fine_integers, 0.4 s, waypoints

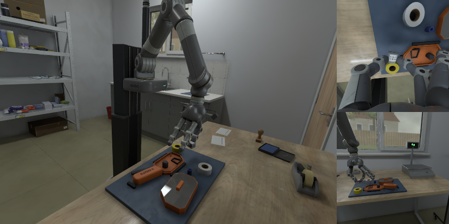R 524 -276 87, -2 -9 -100, -23 -97 9, 18, tips 0 -23 176, 30 115 165, 0 19 178, -30 116 164. Base. Camera 727 -925 406, -43 86 -27, 88 47 7
52357,-27605,8660,30269,-3483,-89,1844,0,-2297,17584,3034,11474,16528,0,1877,17810,-3034,11635,16424,0,0,0

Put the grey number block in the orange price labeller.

49808,-34551,8619,30489,-623,-92,360,0,-1989,17484,3034,11668,16375,0,1465,17685,-3034,11416,16526,9,0,-1
